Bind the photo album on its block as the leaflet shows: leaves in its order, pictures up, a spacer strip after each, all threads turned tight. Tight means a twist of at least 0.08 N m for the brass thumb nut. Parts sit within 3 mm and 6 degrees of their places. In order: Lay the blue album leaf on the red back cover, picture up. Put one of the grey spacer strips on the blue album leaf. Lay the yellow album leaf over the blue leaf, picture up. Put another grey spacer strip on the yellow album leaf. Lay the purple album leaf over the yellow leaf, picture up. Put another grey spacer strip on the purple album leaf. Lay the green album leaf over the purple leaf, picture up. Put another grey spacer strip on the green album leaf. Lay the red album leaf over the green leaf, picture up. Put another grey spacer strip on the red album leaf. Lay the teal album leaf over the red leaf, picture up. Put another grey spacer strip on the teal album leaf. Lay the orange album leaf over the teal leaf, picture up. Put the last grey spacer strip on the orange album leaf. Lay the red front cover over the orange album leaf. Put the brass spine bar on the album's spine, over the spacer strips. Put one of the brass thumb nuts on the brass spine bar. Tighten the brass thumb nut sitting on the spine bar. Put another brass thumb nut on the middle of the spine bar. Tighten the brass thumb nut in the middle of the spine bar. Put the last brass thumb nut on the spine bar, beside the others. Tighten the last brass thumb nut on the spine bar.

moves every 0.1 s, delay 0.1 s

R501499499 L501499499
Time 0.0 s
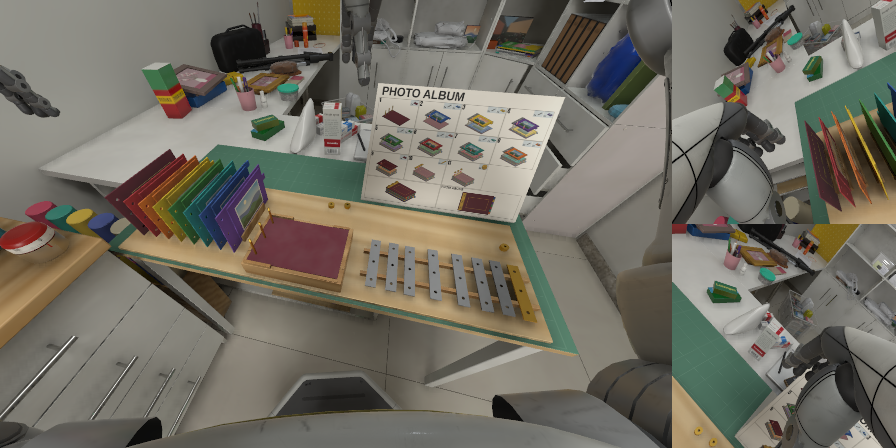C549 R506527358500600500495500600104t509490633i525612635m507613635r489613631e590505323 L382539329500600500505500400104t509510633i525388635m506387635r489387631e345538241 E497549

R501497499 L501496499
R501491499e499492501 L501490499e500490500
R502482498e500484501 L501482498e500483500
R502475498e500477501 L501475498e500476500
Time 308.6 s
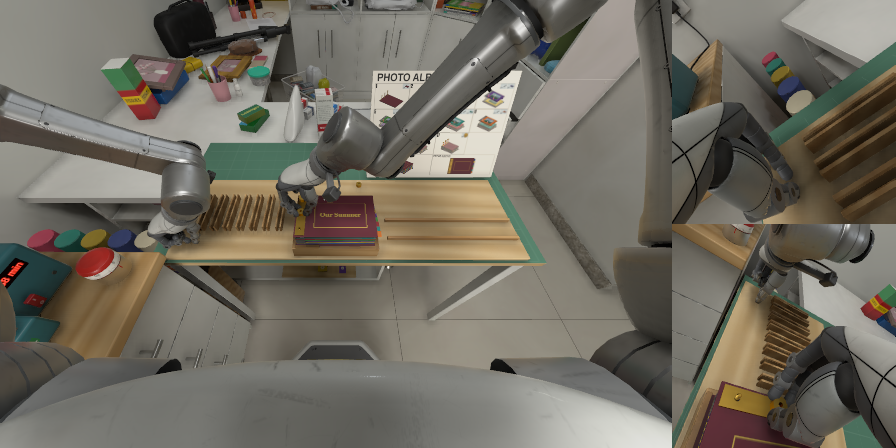C555 R478608334501600500404501529007t517539634i527561635m507563634r489547560e567498325 L403630326500600500600500500000t517459633i518438634m507453579r489456569e373521304 E500555

R500498500500495500500t500499500i500501500m500501500
R500498500500495500500
R500498499500495500500t500501500i500501500m500501500
R501498499500495500500t500500499i500501500m500501500
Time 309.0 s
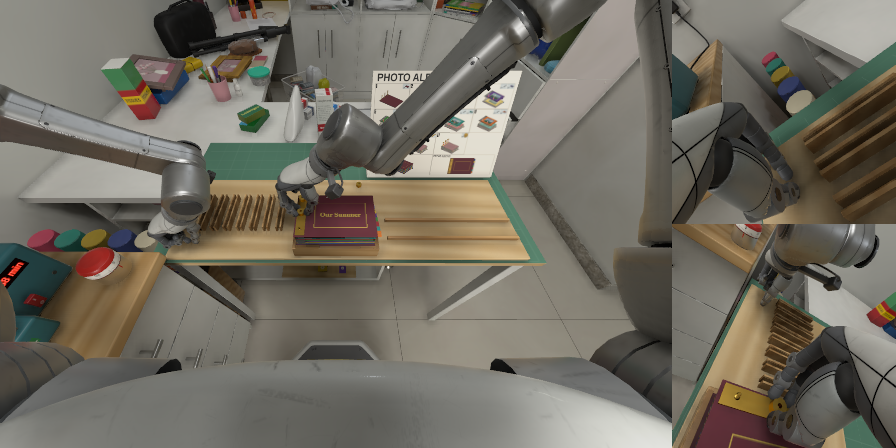C555 R478607334501600500403501524011t516536634i527563635m507564635r489547560e567498325 L403630326500600500600500500000t517459633i518438634m507453579r489456569e373521304 E500555

R501498500500496501500t499496500i500505500m500505500
Rt499495500i499506500m500506500r500498505
R500500499500499500500r500499505
R500500499m500501500r500499506
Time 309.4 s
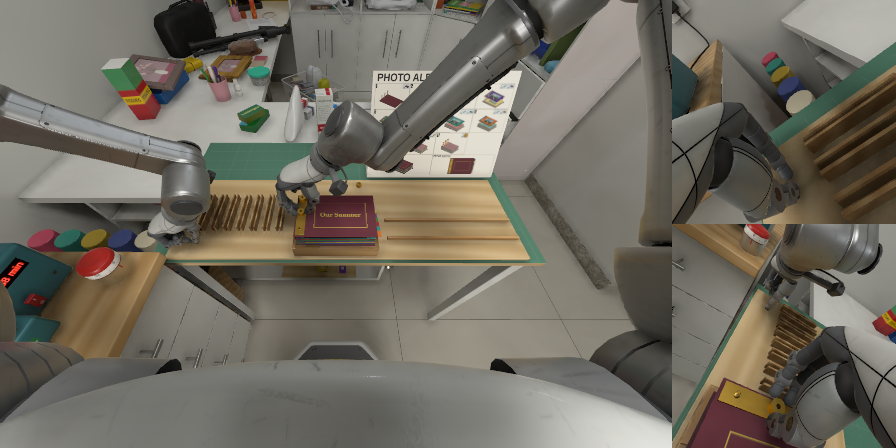C555 R478607335500600500402500518018t516533634i527567635m507568635r489547561e568499325 L403630326500600500600500500000t517459633i518438634m507453579r489456569e373521304 E500555

Rr501499506
Rt500501500m499500500r501498506
R501501499500498500500t500506499i499498499m500499499r501498503
R501502499500496500500t500500501i500499500m500499500r500499502
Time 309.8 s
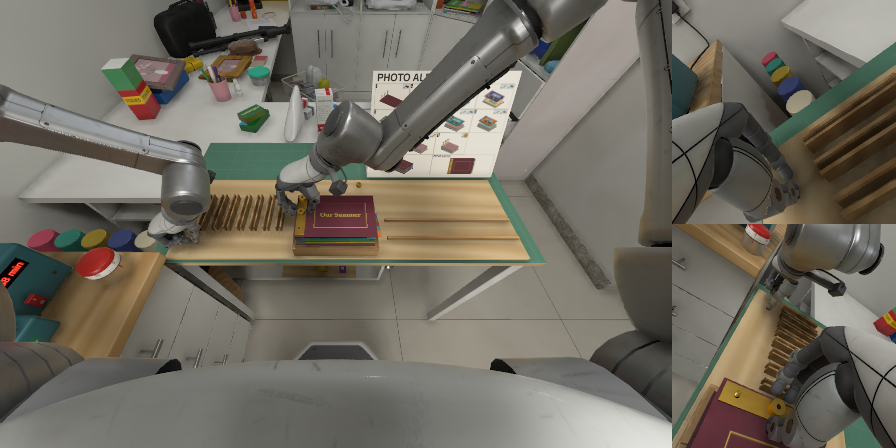C555 R478607335501600500402501518022t515531634i526569635m507570635r489544569e568499325 L403630327500600500600500500000t517459633i518438634m507453579r489456569e373521304 E500555

R501501500500494500500t500502500i500499500
R500500500500485500500t500507498i500497499m500496499r500500498
R500500500500472500500t500501500i500501500m500501500r500500501
R500500500499459500500t500498501i500501501m500500501r500500501
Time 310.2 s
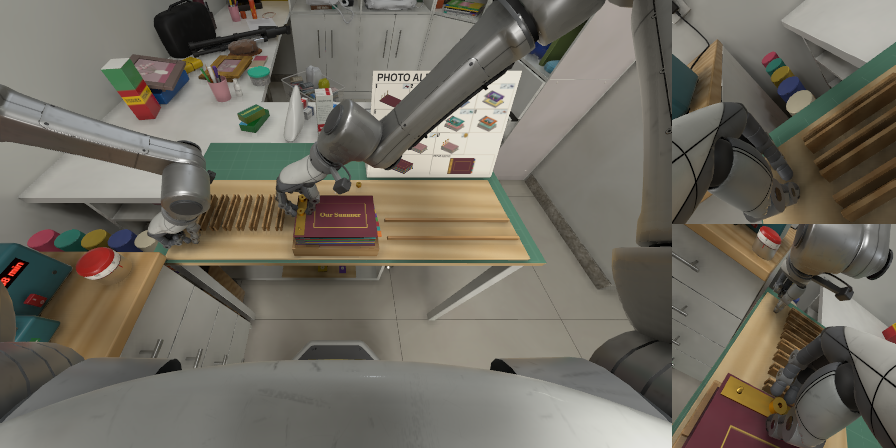C555 R478607335501600501400501507017t516535634i526567635m507568635r489543571e568500326 L403630327500600500600500500000t517459633i518438634m507453579r489456569e373521304 E500555

R500499501499450500500t499495501
R500499501499445500500
R500500500499444500500t500499500
R499500500499444499500
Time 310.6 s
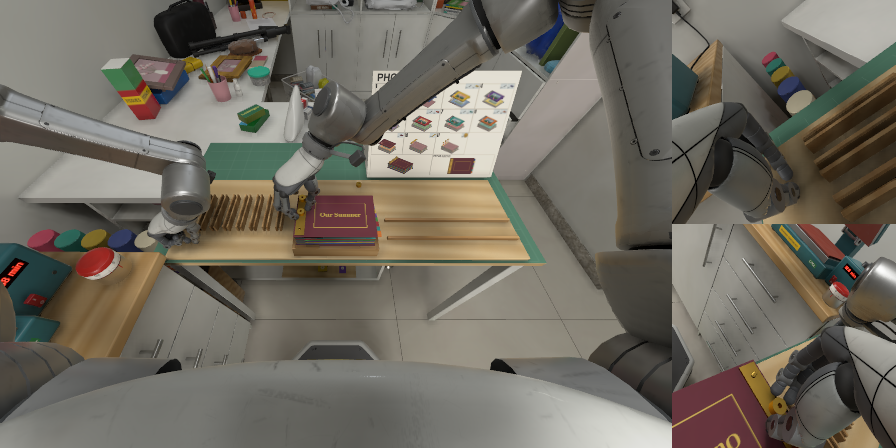C555 R478607335500600501417500444020t516532634i526569636m507568636r489543571e563506329 L403630326500600500600500500000t517459633i518438634m507453579r489456569e373521304 E500555

R499500500500444499500
R499499499500443499500
R499499499500444499500e447512497
R499500499500456498500
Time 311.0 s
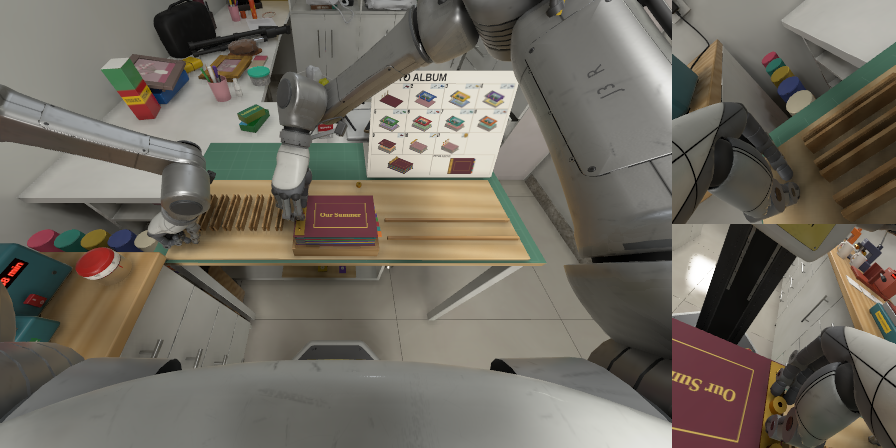C555 R478607335499600501483500402020t516532634i526568636m507568636r489543571e546514332 L403630326500600500600500500000t517459633i518438634m507453579r489456569e373521304 E500555

R499500499500477498500
R500500499500493499500
hold
hold
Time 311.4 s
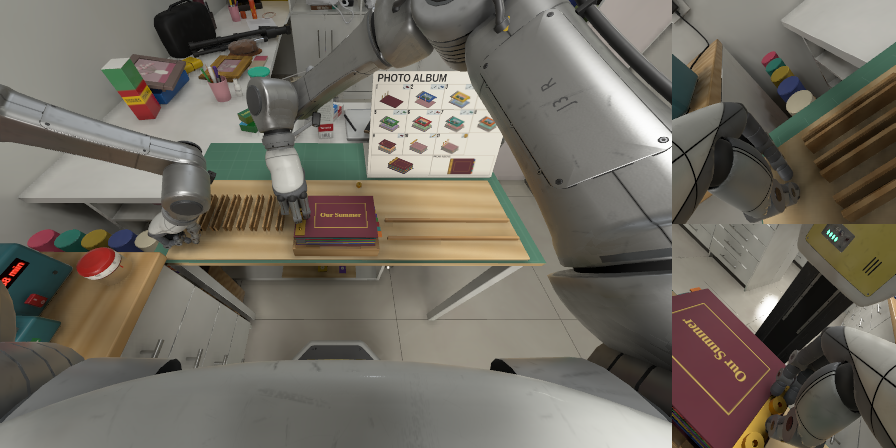C555 R478608335500600500523500403020t516532634i526568636m507568636r489543571e536516330 L403630326500600500600500500000t517459633i518438634m507453579r489456569e373521304 E500555

R501499499500501499500t501504500i500495500m500496500
R501499499500502500500t501505500i500494500m500494500
R501499499500505500500t501505500i500494500
R501500499500510500500t501504500i500498499m500494499
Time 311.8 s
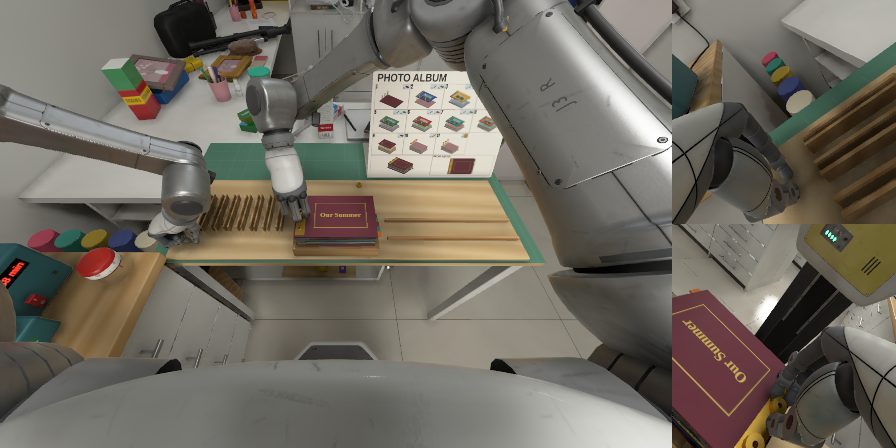C555 R478608335501600500521500402014t516535634i526565636m507565636r489543571e535515330 L403630326500600500600500500000t517459633i518438634m507453579r489456569e373521304 E500555

R501500500500522500500t500506498i499496498m500497498
R501500500500534500500t502516494i498491497m500492496r500500497
R502499500501540501500t503526489i497487495m499489494
R502499499501542501500t503527489i497486495m499487494r500500497e537490501
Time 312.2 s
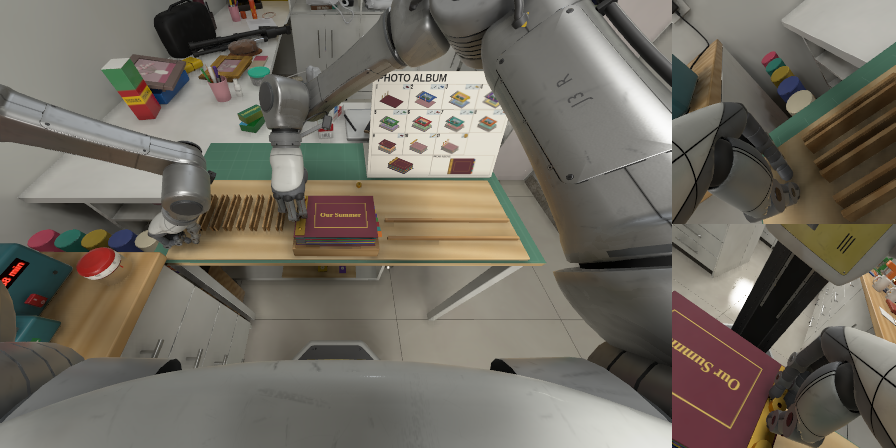C555 R478608335501600500493500400010t516537634i526563635m507563635r489543571e542515332 L403630326500600500600500500000t517459633i518438634m507453579r489456569e373521304 E500555

R501499499500543501500t502525490i497486495r500500497
R500499499500543501500t502525490r500500497
R501499499500543501500t502526489r500500497
R501499499500543501500t502527489i497489496r500500497
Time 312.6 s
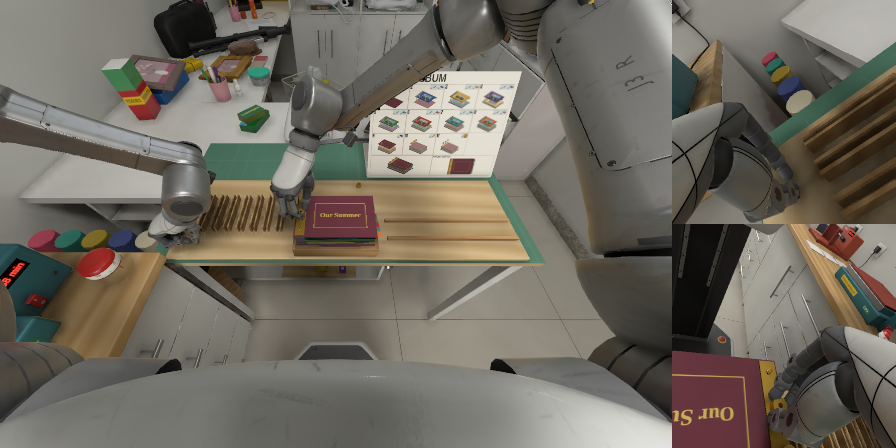C555 R478608335501600500438501422008t516538634i526561635m507562635r489543567e556510331 L403630326500600500600500500000t517459633i518438634m507453579r489456569e373521304 E500555

R500499500501544501500t502526489m499485493r500501497
R499499501501546501500t502526489i499494497m499484492r500501497 L500505499
R499499501501545501500t502526489r500501497
R499499502501543501500t502526489i499497498m499482491r500501498
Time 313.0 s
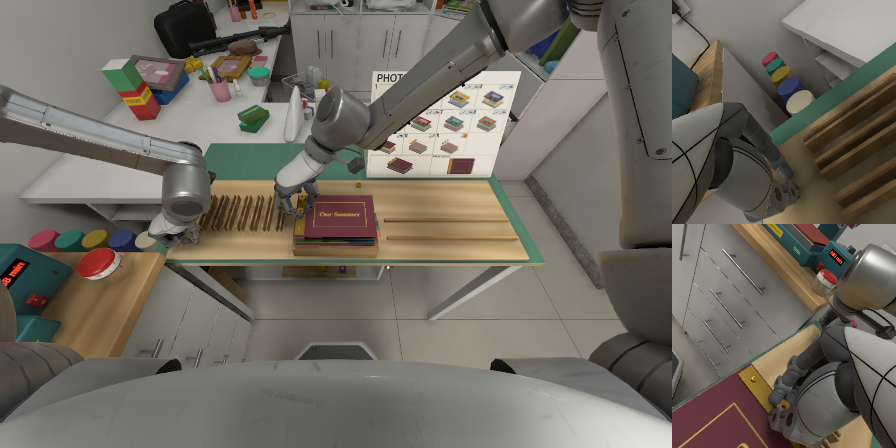C555 R478608334501600500404501472006t517539634i525556634m506565636r489544563e567504328 L402630327500600500600500500000t517459633i518438634m507453579r489456569e372521305 E500555

R499499502501540500500t501524490i499498499
R500499502501537500500t501524490r500502499
R500499501501533500500t501524490i500499500m500481490
R501499502501528500500t501524490
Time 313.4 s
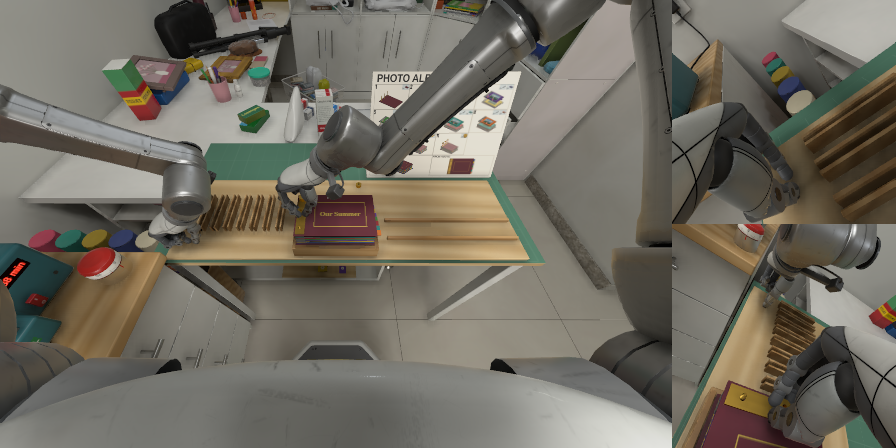C555 R478608334500600499404500529004t517540633i524554632m506566636r489545561e567499326 L403630327500600500600500500000t517459633i518438634m507453579r489456569e373521305 E500555

R501500502501517499500t500523490i500501500m499478489
R501500502501507499500t500521491i500502501m496479490
Rt500521490i500503501m494480490
R502500502t500521491m493479490 L500504498
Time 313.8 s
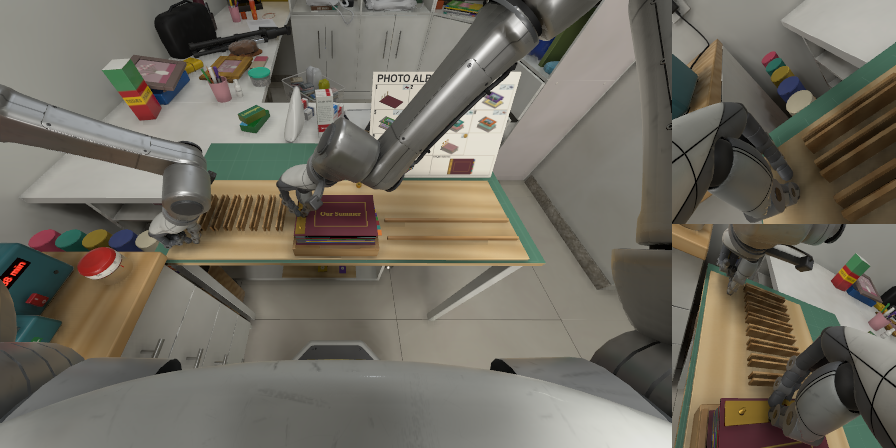C555 R478608334500600500415500553002t517542633i524553632m512567636r489547560e564497325 L403630327500600500600500500000t517459633i518438634m507453579r489456569e373521305 E500555

R501500500500500500500t500521491m496477488
Rt499519492m499476488
Rt499519491m502479489
Rt499519492i500499500
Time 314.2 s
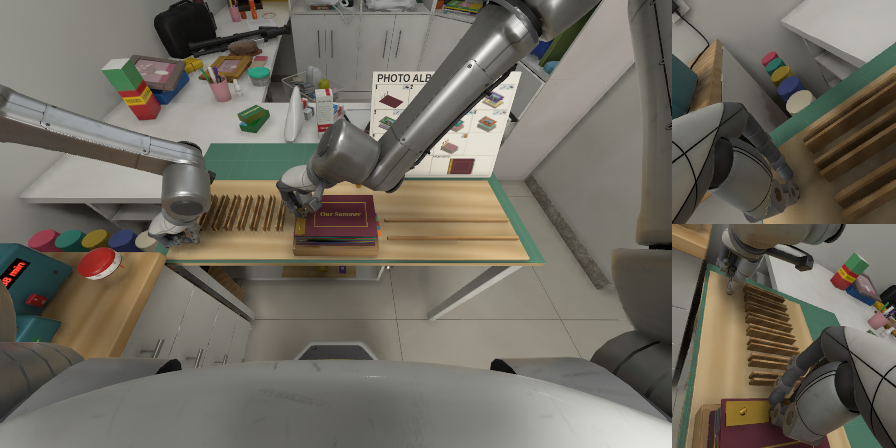C555 R478608333500600499416500554000t518543632i524555633m499564635r489547560e564497325 L403630327500600500600500500000t517459633i518438634m507453579r489456569e373521304 E500555

R500499499500500500500t498518492i499493497m506482491
Rt497518492
Rt497519492m505481490
Rt497519492m503481490
Rt503517493i500499500m503480490
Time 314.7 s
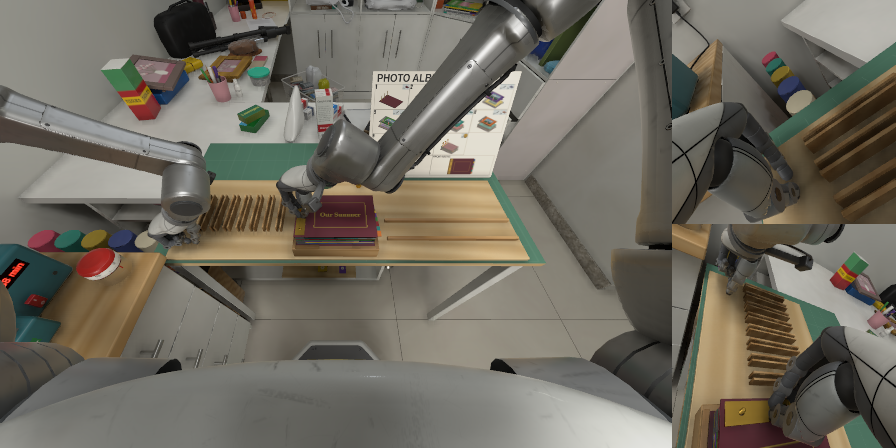C555 R478608333500600499416500554000t517543632i524550631m502565636r489547560e564497325 L403630326500600500600500500000t517459633i518438634m507453579r489456569e372521304 E500555

Rt503516493i500501500m504479489
Rt503516492m500481490
Ri501503501
R501500499500499500500t502512494i501505501m497485493
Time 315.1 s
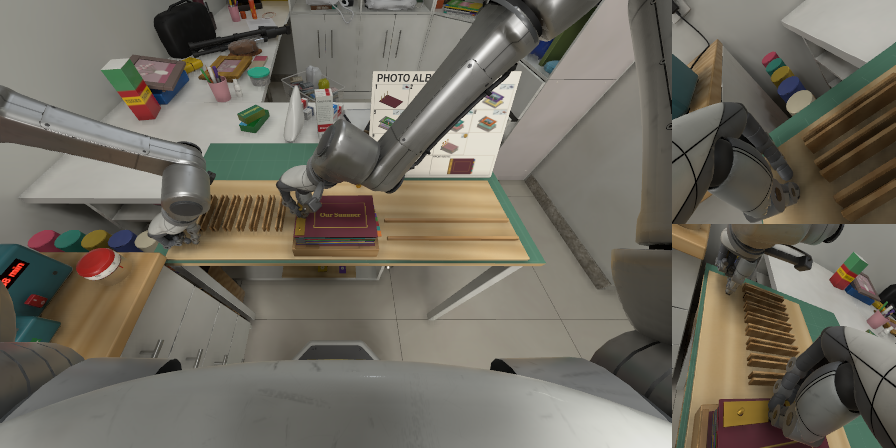C555 R478608333500600500416500554000t517541633i523547629m509567636r489547560e563497325 L403630326500600500600500500000t517459633i518438634m507453579r489456569e372521304 E500555

R501499502500497500500t500501499i502504501m502495499
R501499504500495500500t499495501m503501501
R501498503501495499500t499494500i502505501
R501499502501494499500t499495500m501501500
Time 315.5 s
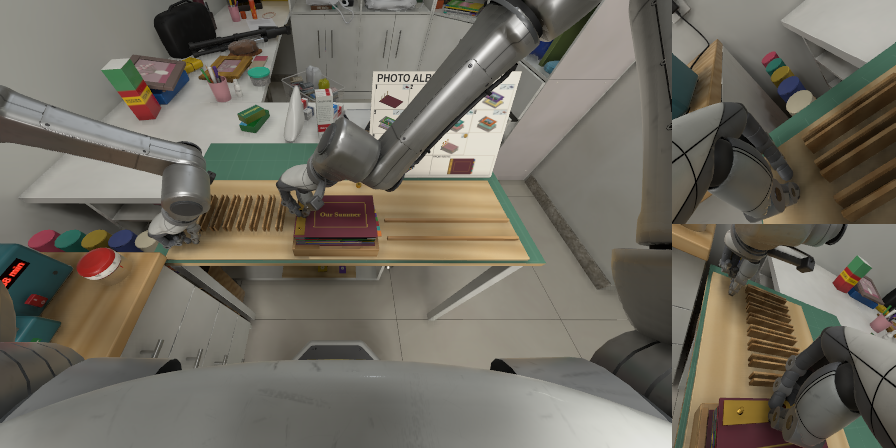C555 R478608334500600500414500551003t517539632i524549629m508567637r489547560e564497325 L403630326500600500600500500000t517459633i518438634m507453579r489456569e373521304 E500555

R501499501500494500500i501505501m501501499
R501499501500495500500t500497500i501505502m501503499
R501499501500497500500t499496501i502512504m500505499r500499503
Ri501518506m499504498r500499506
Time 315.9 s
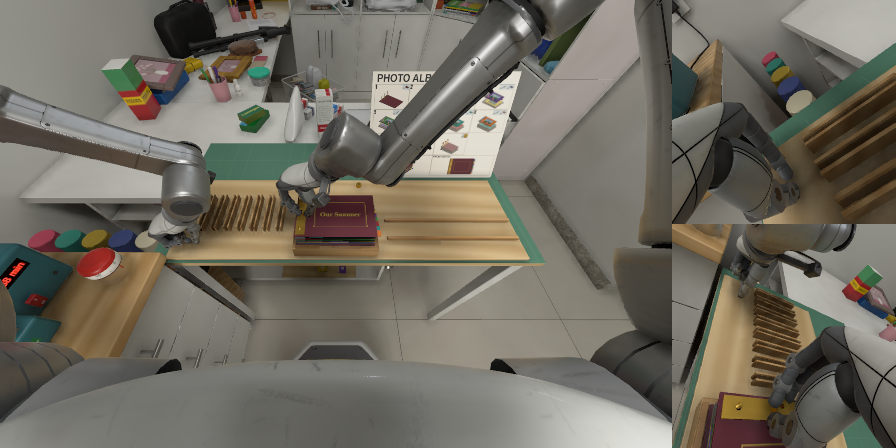C555 R478607334501600500410501544010t516534632i525552629m509570637r489547560e565497325 L403630327500600500600500500000t517459633i518438634m507453579r489456569e372521304 E500555

Ri501522507m498501499r500499506 L500505498
Rt500499501i500523507m499498500r500499506
R500500500i499512503m499497500r500498505
R500495499t500500501i500499500r500498504
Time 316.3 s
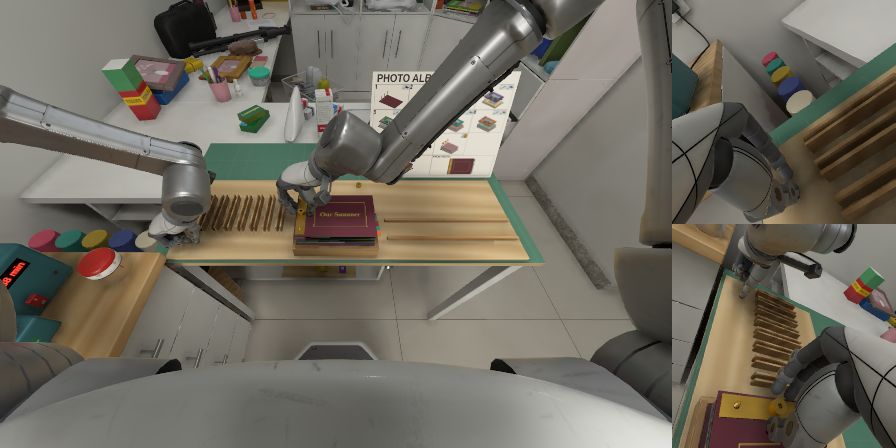C555 R478607335501600500410501543026t515531633i526573636m507572635r489545567e565497325 L403630327500600500600500500000t517459633i518438634m507453579r489456569e373521304 E500555

R500489500i501494499 L500504498
R504481504500498500500i501494499r500500501
R511476511500495500500
R522481525500490501500t500501500i499498499
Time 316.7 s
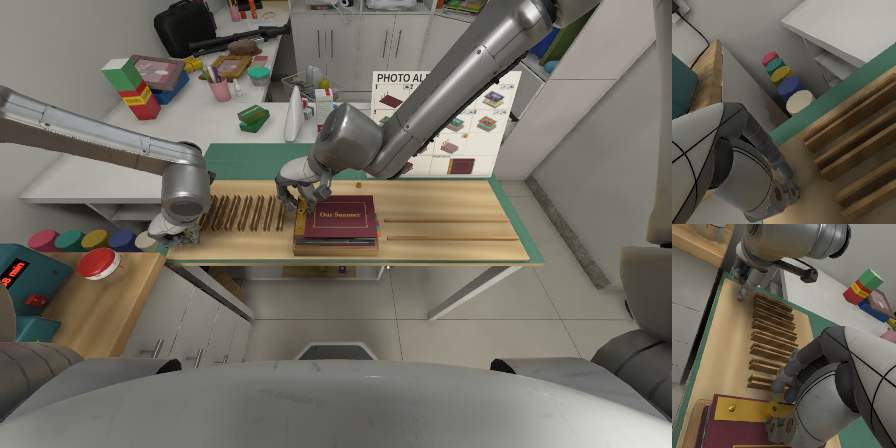C555 R479603335501600500409501542024t515531634i526572636m507570635r489543571e566493322 L403630326500600500600500500000t517459633i518438634m507453579r489456569e373521304 E500555

R533490538500485500500
R540497546500482500500i500499500
R541499547500481500500
R541499546499481500500
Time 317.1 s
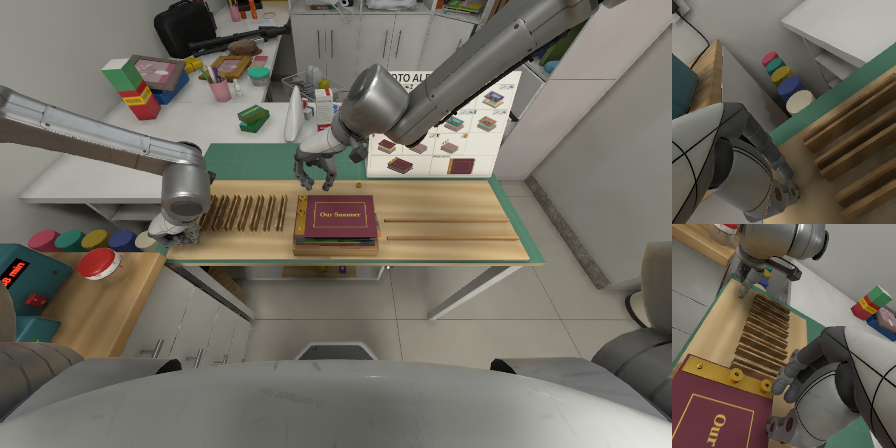C555 R490598349500600501403500524022t515531634i525570635m507570635r489544571e577493320 L403630326500600500600500500000t517459633i518438634m507453579r489456569e372521304 E500555

R540500545499482500500e514522508
R539501545500482500500e513529512
R538506544500482499500e513540516
R532521537500485499500e509549519
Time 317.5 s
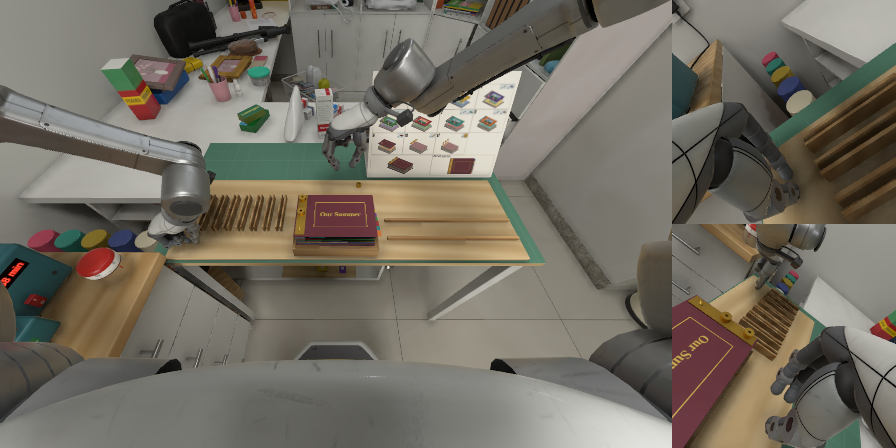C555 R506598368499600500400499497022t515531634i526569635m507570635r489544571e585501322 L403630326500600501600500500000t517459633i518438634m507453579r489456569e372521304 E500555

R525538528500489499500e506556519 L500505499
R513545515500494500500
R505543506
R500534500 L500504498
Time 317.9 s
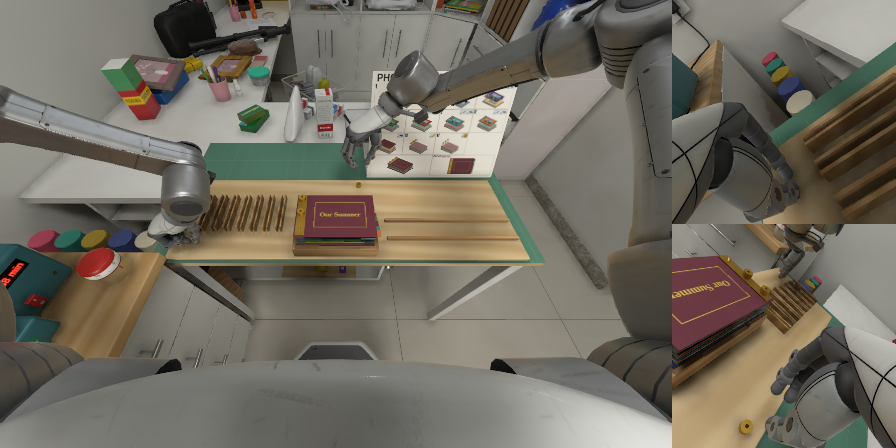C555 R517611380500600500402500480022t515531634i526569635m507570635r489544571e589521329 L402630326500600500600500500000t517459633i518438634m507453579r489456569e372521304 E500555

R499525499
R499515499
R500508499
L500505499
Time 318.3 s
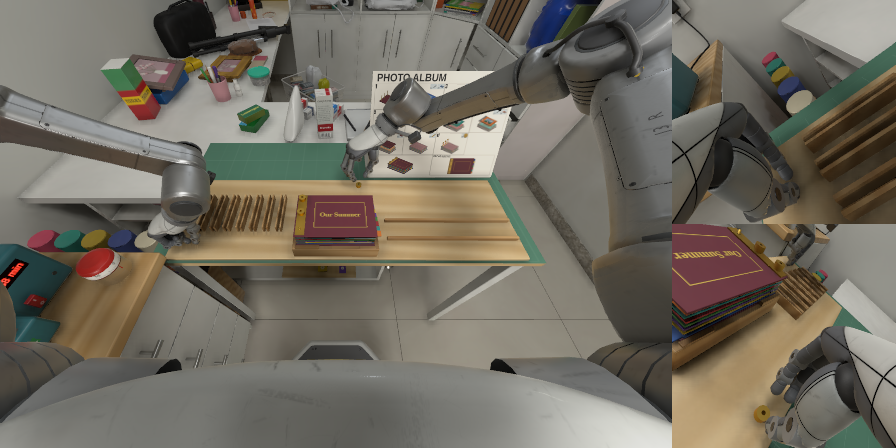C555 R517622380500600500402500480022t515531634i526569635m507570635r489544571e588529331 L403630326500600500600500500000t517459633i518438634m507453579r489456569e372521304 E500555

hold
hold
R500504499
R501509498
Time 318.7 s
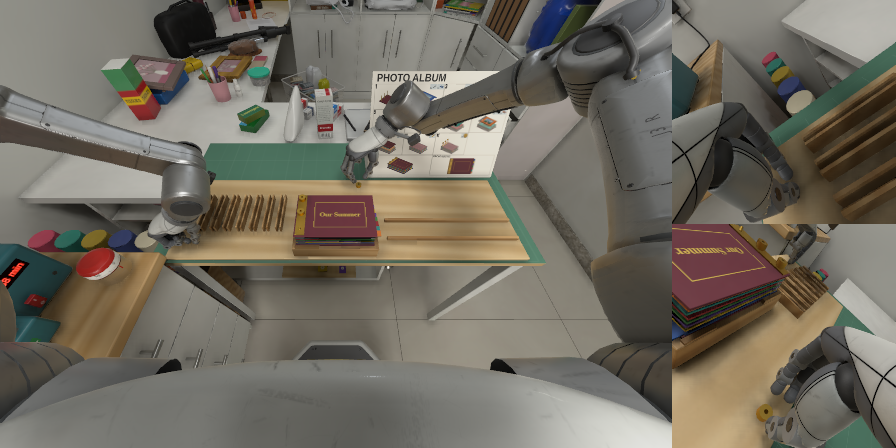C555 R517623380500600500402500480022t515531634i526569635m507570635r489544571e588530331 L403630326500600500600500500000t517459633i518438634m507453579r489456569e372521304 E500555

R501512498
R500512499
R500510499 L500504498
R500507499
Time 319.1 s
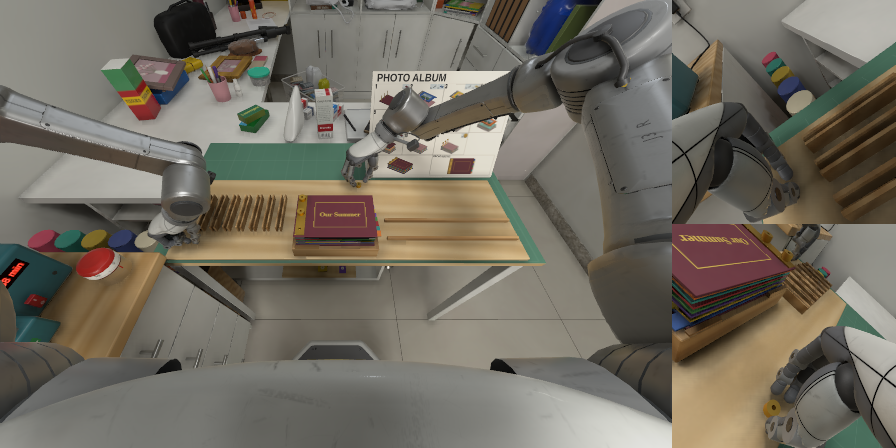C555 R517627380500600500402500480022t515531634i526569635m507570635r489544571e588533332 L403630326500600500600500500000t517459633i518438634m507453579r489456569e372521304 E500555

hold
L500505499
R500499499
L500504499
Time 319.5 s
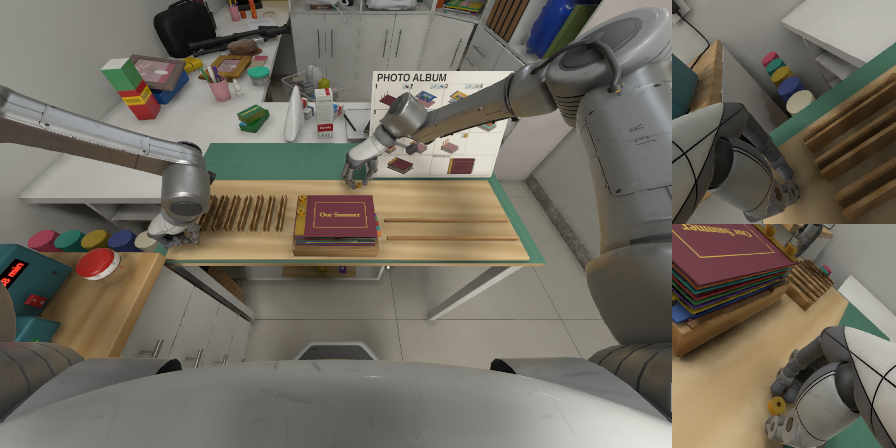C555 R518629380500600500402500480022t515531634i526569635m507570635r489544571e588534332 L403630326500600500600500500000t517459633i518438634m507453579r489456569e372521304 E500555

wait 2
Rt501503500i500496500m500497500 L500505498
R500500499t501505500i500495500m500496500
Ri500494500m500496500
Rt501504500i500494500m500495500 L500504499
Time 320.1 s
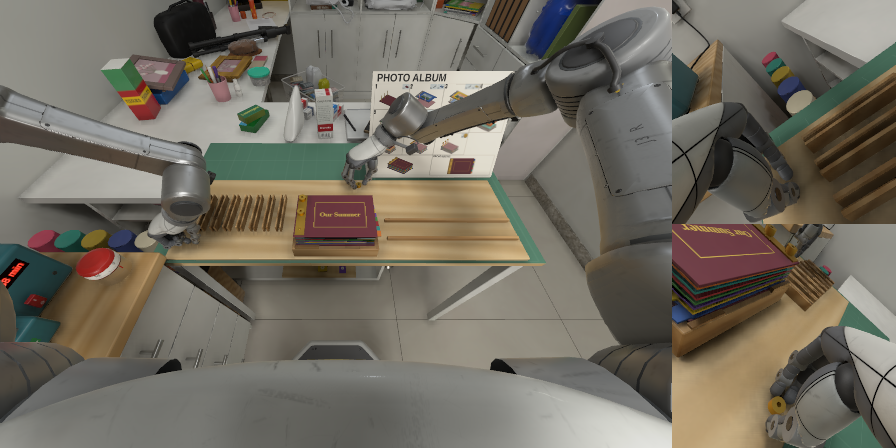C555 R518629380500600500402500480017t516534634i526566636m507568635r489544571e588534332 L403630326500600500600500500000t517459633i518438634m507453579r489456569e372521304 E500555

R500499499t501504500i500494500m500496500
Rt500499500i499499499m500495500 L500505499
Rm500495500
Ri499501499m500495500
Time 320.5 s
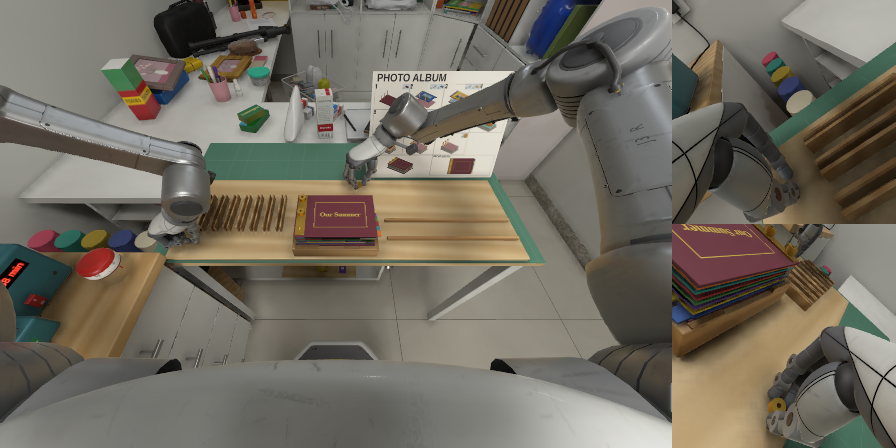C555 R518629380500600500402500480011t516536635i526563636m507563635r489544571e588534332 L403630326500600500600500500000t517459633i518438634m507453579r489456569e372521304 E500555

Rt501506499i500497500m500500499
Rt501512497i500494499m500500498r500500498
Rt501509498i500495499m500501499r500500497
Rt501508498m500498499r500500497
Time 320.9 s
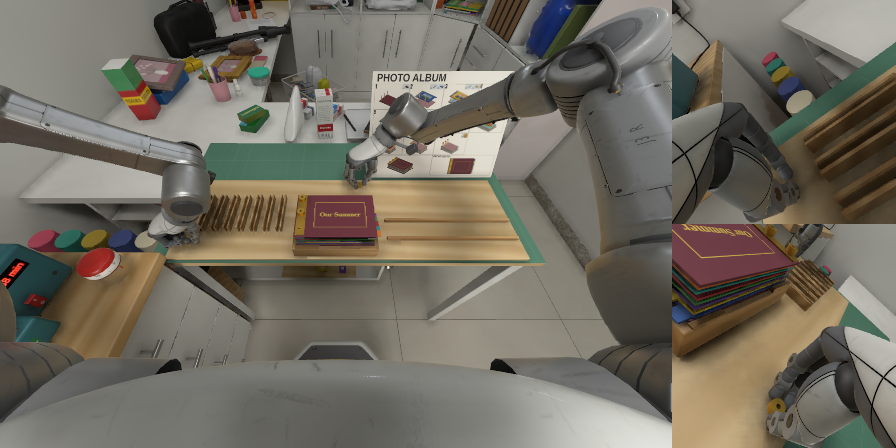C555 R518629380500600500402500480010t516536634i526563636m507562635r489544571e588534332 L403630326500600500600500500000t517459633i518438634m507453579r489456569e372521304 E500555

Rt501508498i498494498m500497499r500500497
Rt501508498r500500497
Rt501508498r500500497
R500499499t501508498r500500497
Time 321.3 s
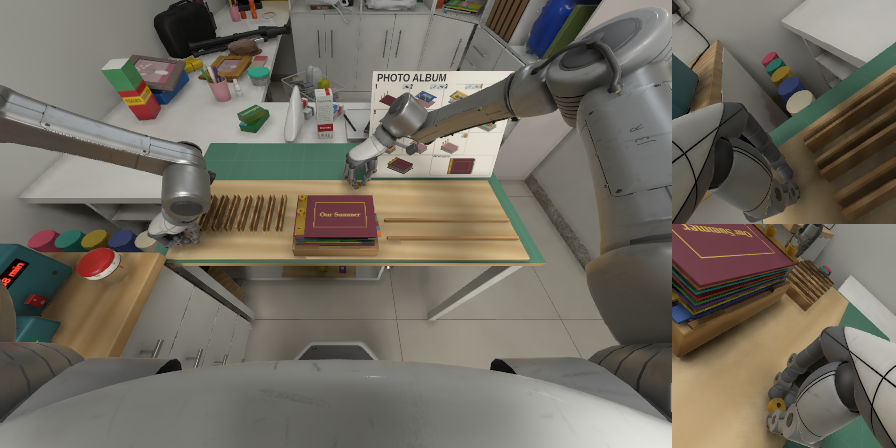C555 R518629380500600500402500480009t516537634i526563636m507561635r490544567e588534332 L403630326500600500600500500000t517459633i518438634m507453579r489456569e372521304 E500555

R500495499
R500488499r500501497
R499478499
R499469500 L500504498
